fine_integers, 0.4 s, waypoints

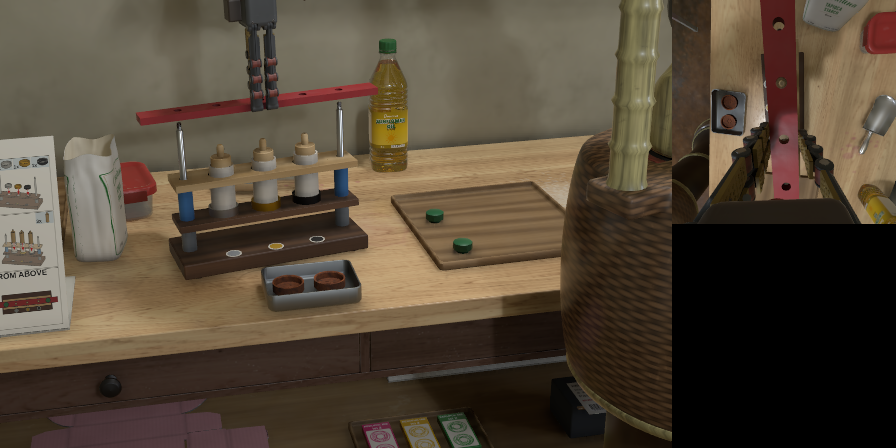R 645 383 287, -1 0 -100, 99 -12 -1, 37. Camera -885 1020 742, 82 -42 -39, -46 -89 -3
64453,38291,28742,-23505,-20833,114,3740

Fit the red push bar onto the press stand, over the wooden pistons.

64507,38345,24604,-23509,-20830,132,2766
